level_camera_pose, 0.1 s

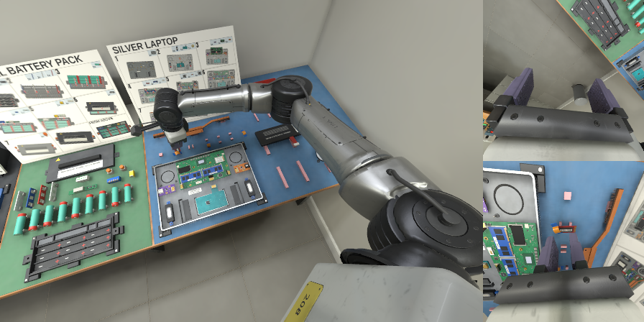R -235 542 365, -21 98 0, -53 -11 84, 22. L -531 278 -129, 0 100 0, 67 0 74, 94. Base. Head -48 62. Camera 612, 0 88 47, 100 0 0
R441636341479598500447489584022 L367570218500600500567500574094 B500500500 E500500

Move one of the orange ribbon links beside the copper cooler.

R443636340466594496441482579022
